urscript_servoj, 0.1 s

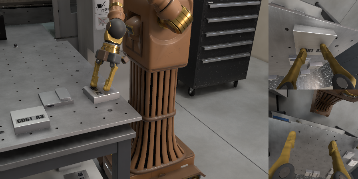R joints 136 32 86 98 131 103 -110, 362 -124 293, 0 0 -100, 0 100 0, 100. L joints 136 -17 -40 117 89 -29 -63, 470 413 44, 39 23 -89, -51 86 0, 42. Torso joints 321. Camera 819 1378 511, -41 -81 -43, -90 44 3
servoj([2.3702, 0.5535, 1.4991, 1.7160, 2.2879, 1.8063, -1.9157]) # right
rq_move(0) # right
servoj([2.3731, -0.3009, -0.6964, 2.0501, 1.5529, -0.5121, -1.0926]) # left
rq_move(148) # left
set_torso([0.321])

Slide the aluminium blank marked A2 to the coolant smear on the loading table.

servoj([2.3674, 0.5537, 1.4979, 1.7168, 2.2853, 1.8036, -1.9166]) # right
servoj([2.3794, -0.2878, -0.6818, 2.0467, 1.5422, -0.4935, -1.0892]) # left
rq_move(147) # left
